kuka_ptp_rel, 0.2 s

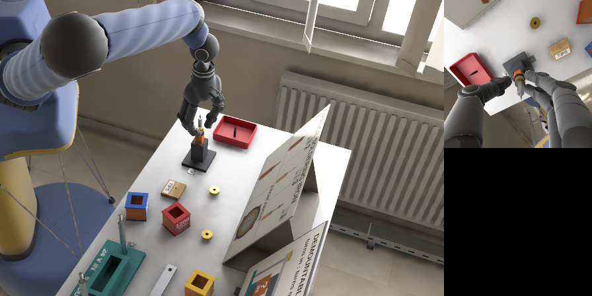R joints -26 135 39 131 -65 31 -45, 562 -304 141, 0 -1 -100, -89 -46 1, 24, tips 0 -24 177, 15 22 178, -15 22 178. Torso joints 492. Camera 409 -1487 1182, 13 71 -69, 99 -13 5

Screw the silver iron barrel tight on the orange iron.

PTP_REL {A1 0.57, A2 0.42, A3 -0.80, A4 0.15, A5 0.75, A6 0.06, A7 -21.04}
GRIP(23.7)
